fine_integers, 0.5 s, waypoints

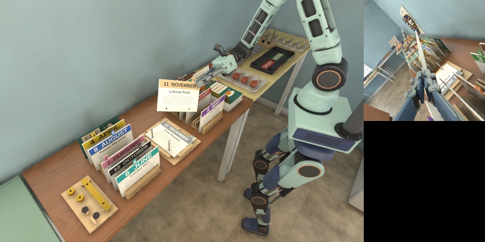R 507 90 228, 50 81 -30, 68 -59 -44, 3. Base. Camera 317 851 744, 24 -68 -69, -94 -35 2
50714,8976,22775,-19632,-5365,-10974,281,0,0,0

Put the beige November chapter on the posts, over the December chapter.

52258,21005,21479,-17681,1418,-11031,0,-13,-3,-1
